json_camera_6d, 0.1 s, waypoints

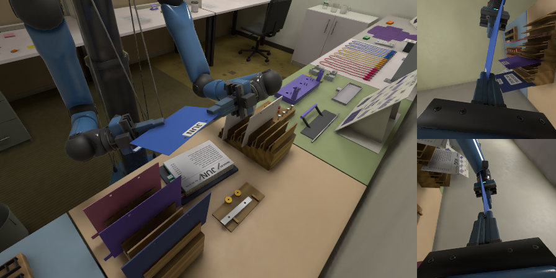R -129 -39 600, 96 -28 1, -23 -83 -50, 4. L 14 -68 581, -77 47 -43, 23 84 50, 5. Base. Camera 656, 5 -73 -68
{"right": {"position": [-0.129, -0.039, 0.600], "rotation": [-0.152, -0.480, 0.864, -0.234, -0.832, -0.503], "gripper": 0.004}, "left": {"position": [0.014, -0.068, 0.581], "rotation": [-0.591, -0.290, 0.753, 0.227, 0.836, 0.500], "gripper": 0.005}, "base": [0.000, 0.000, 0.000]}

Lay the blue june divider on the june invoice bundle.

{"right": {"position": [-0.129, -0.039, 0.600], "rotation": [-0.157, -0.486, 0.860, -0.222, -0.831, -0.510], "gripper": 0.000}, "left": {"position": [0.014, -0.068, 0.581], "rotation": [-0.586, -0.281, 0.760, 0.235, 0.839, 0.491], "gripper": 0.026}, "base": [0.000, 0.000, 0.000]}
